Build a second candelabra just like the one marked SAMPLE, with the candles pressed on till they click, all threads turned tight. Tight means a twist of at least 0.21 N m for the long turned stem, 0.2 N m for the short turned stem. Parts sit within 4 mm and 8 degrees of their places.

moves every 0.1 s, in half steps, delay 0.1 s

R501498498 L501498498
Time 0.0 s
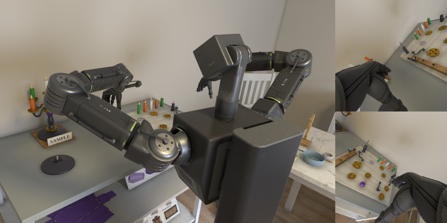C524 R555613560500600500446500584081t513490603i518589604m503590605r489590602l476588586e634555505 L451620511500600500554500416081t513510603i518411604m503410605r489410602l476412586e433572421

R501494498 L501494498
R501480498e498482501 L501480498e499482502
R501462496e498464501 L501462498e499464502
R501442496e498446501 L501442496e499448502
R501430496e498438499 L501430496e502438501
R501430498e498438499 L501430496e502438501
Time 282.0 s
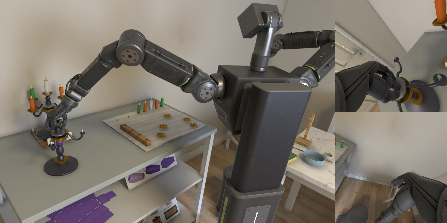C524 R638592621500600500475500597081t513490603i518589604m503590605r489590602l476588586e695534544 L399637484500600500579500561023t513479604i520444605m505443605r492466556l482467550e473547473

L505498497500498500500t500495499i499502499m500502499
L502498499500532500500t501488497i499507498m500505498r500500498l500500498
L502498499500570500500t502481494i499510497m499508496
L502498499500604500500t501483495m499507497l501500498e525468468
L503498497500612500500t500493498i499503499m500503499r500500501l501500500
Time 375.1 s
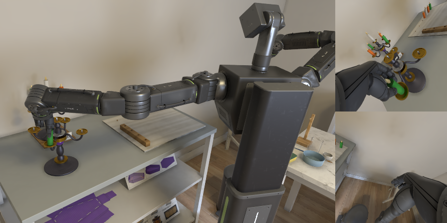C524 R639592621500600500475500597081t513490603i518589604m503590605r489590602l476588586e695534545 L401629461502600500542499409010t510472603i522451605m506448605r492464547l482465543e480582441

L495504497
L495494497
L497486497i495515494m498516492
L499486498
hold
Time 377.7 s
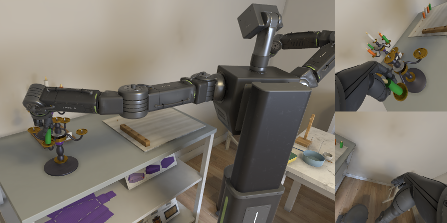C524 R638592621500600500475500597081t513490603i518589604m503590605r489590602l476588586e695534544 L400628462503600499541498409000t497464599i520455604m508446605r492464547l482465543e480581441

Lt520471485i497517492m499523489
hold
hold
L503476495t520470484i496516492m498523488
L503460495e500470500
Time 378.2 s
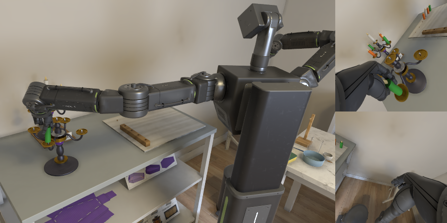C524 R638592621500600500475500597081t513490603i518589604m503590605r489590602l476588586e695534544 L401627462503600500541498409000t496464599i520457604m506447606r492464547l482465543e480581441

L503458495
Lt521481493i497509496m498518491r500500499l500499499
Lt521485496i498507497m498516492
hold
Lt520484495m498517492
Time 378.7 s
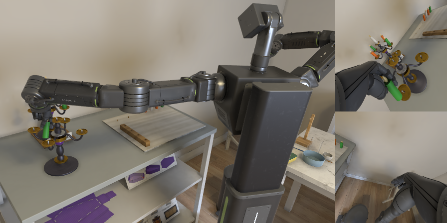C524 R638592621500600500475500597081t513490603i518589604m503590605r489590602l476588586e695534545 L401622461503600499541498409000t493458596i520461603m506450606r492464547l481465543e480577441

hold
hold
L502492499506494500500t519483494m497518491
L502488499513486499500
L502486499517482498500
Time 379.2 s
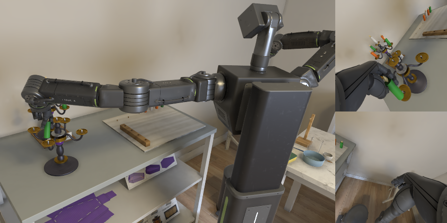C524 R638592621500600500475500597081t513490603i518589604m503590605r489590602l476588586e695534544 L401621461503600499541498409000t496459598i522460603m507450607r492464546l481464542e480577441

L502488499519482499500t519482493i495509496
L502496499520480501500
L504506499522478502500t519481492i494510496m495519490
L504514499526474503500t519480491i494511495m495520490
L505518497528470503500t519479490m496520489
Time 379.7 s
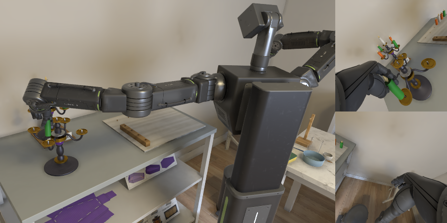C524 R638592621500600500475500597081t513490603i518589604m503590605r489590602l476588586e695534544 L401620461503599512553509415000t496459598i522459604m508450607r492464546l481464542e483579437

L505518497528472503500t519481493m499518491
L505518497524476504500t520481493
L504512499518484503500
hold
L502502501
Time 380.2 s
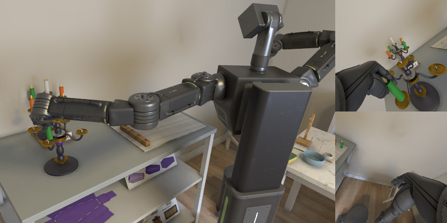C524 R638592621500600500475500597081t513490603i518589604m503590605r489590602l476588586e695534544 L401623462497596528565523428000t494461599i518457605m503452607r492464546l481464542e489585431

hold
hold
hold
L502500501499498504500
L504500501499498510500
L504502501498498514500
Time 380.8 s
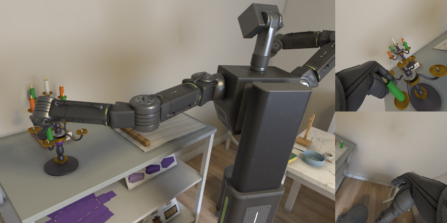C524 R638592621500600500475500597081t513490603i518589604m503590605r489590602l476588586e695534544 L401624462496595531567525430000t494461599i518457605m503452607r492464546l481464542e490586431

L504502501500498516500
L504502501500498516500
L504504499500498515500
L504510501
L502516499
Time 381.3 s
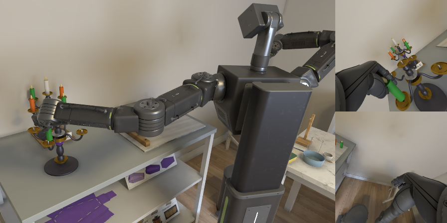C524 R638592621500600500475500597081t513490603i518589604m503590605r489590602l476588586e695534544 L401625462486594530565531431000t494461599i518457605m503452607r492464546l481464542e494588428

L502522501
L502524501499500502500
L502522501t521477491i498515493m501517490
Lt522475488i497517491m501519488
Lt522472485i496519490m500521487
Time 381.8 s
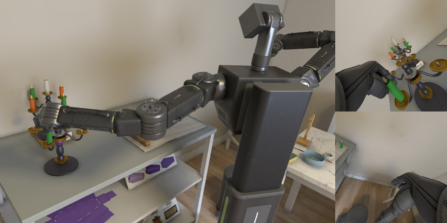C524 R638592621500600500475500597081t513490603i518589604m503590605r489590602l476588586e695534545 L401627462483594530564534431000t494461598i518457605m503452607r492464546l481464542e495591428

Lt522473485m500521486
Lt521475486m499521486
Li494517491m498520487
L499514496
L499510496
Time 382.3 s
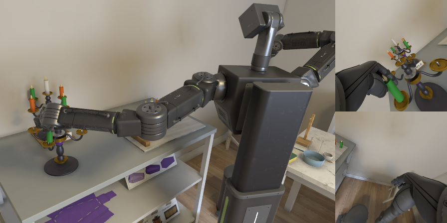C524 R639592621500600500475500597081t513490603i518589604m503590605r489590602l476588586e695534544 L401627463483594530564534431000t495455596i521459604m505453606r492464546l481464542e495591428

L499504498
L499500498
L500496500
L502492501
L502488501
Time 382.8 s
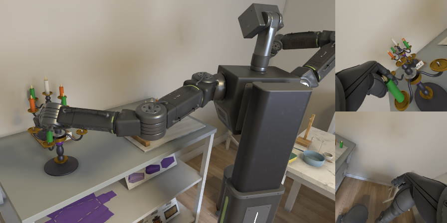C524 R638592621500600500475500597081t513490603i518589604m503590605r489590602l476588586e695534544 L401627463483594530564534431000t495455596i521459604m506454606r492464546l481464542e495591428

Lt520480490i495515492m498516490
Lt519487496i496512494m498512493
hold
hold
Lt518482493m498510494
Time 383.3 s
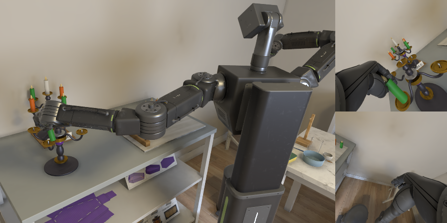C524 R638592621500600500475500597081t513490603i518589604m503590605r489590602l476588586e695534544 L401626463484594530564533431000t496458598i518456605m506457605r492464546l481464542e495590427

L502498499
hold
L502498499501498504500
L501498498500498508500
L499498498502496515500
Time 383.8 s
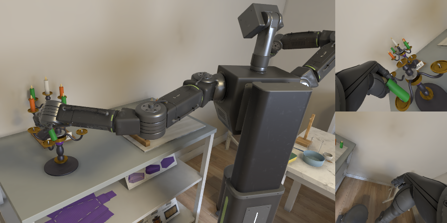C524 R638592621500600500475500597081t513490603i518589604m503590605r489590602l476588586e695534544 L401626463484594530564533431000t497459598i518456605m507457605r492464546l481464542e495590427

L497498497501494521500t516481492
L495498497501494525500e524518488
L495498497501494527500
L495498497503494526500
L494498498502494523500
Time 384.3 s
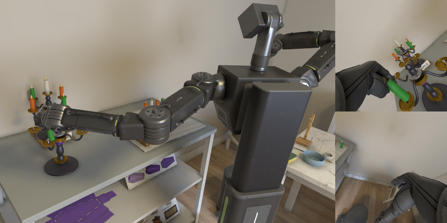C524 R638592621500600500475500597081t513490603i518589604m503590605r489590602l476588586e695534544 L400626462470591530562542433000t497459598i518456605m507457605r492464546l481464542e498593425

L497500497503494519500
L496500499502496515500
Lt515481491i499514494
hold
hold
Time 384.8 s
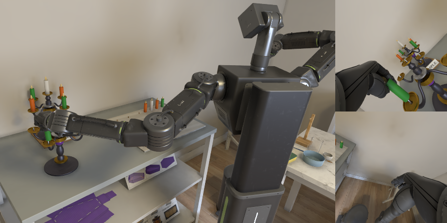C524 R638592621500600500475500597081t513490603i518589604m503590605r489590602l476588586e695534545 L398625462458586530558551436000t497459598i517456605m507457605r492464546l481464542e501598425

L502498499
hold
hold
L502500501493498502500
L502502501488496505500t514480491i500515493m498509495
L502506501488496505500
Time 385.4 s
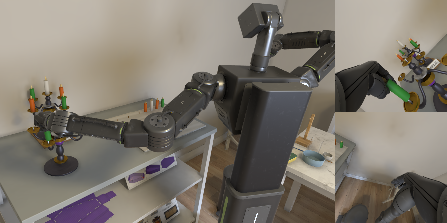C524 R638592621500600500475500597081t513490603i518589604m503590605r489590602l476588586e695534545 L398625462458585530558551436000t496459598i516456605m507457605r492464546l481464542e502598425

L502510501493498504500i499514494
L502514501t513482492i498510496
L502516501t512483493i497508497m497508495
L502516501
L500516500t512483492i495511496m498510494
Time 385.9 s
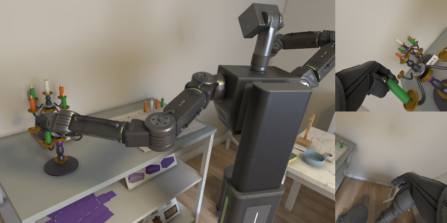C524 R638592621500600500475500597081t513490603i518589604m503590605r489590602l476588586e695534545 L398627462455586524557549434000t498455597i522457605m506458604r492464546l481464542e502598424

L498514499t519481491i493518491m500513491
Lt520480488i493520489m500514490
Lt520481489
hold
Lt519482491i493520490
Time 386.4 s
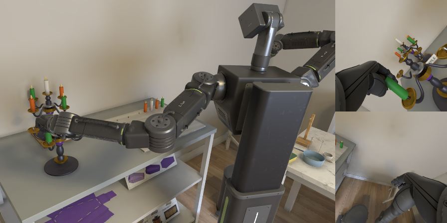C524 R638592620500600500475500597081t513490603i518589604m503590605r489590602l476588586e695534545 L398628461455586524557549434000t497451595i521457605m505460603r492464546l481464542e502599424

hold
hold
L499506502502500501500
L499506502501500502500
L499506502503500505500
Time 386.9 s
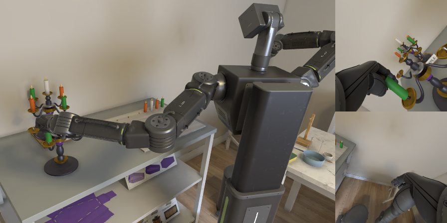C524 R638592621500600500475500597081t513490603i518589604m503590605r489590602l476588586e695534545 L398628461454586524557549434000t497451595i522457605m505461602r492464546l481464542e502599424

L499504502504500507500t519481489
hold
L499504502505500505500
L499504502505500505500
L499504502504500507500
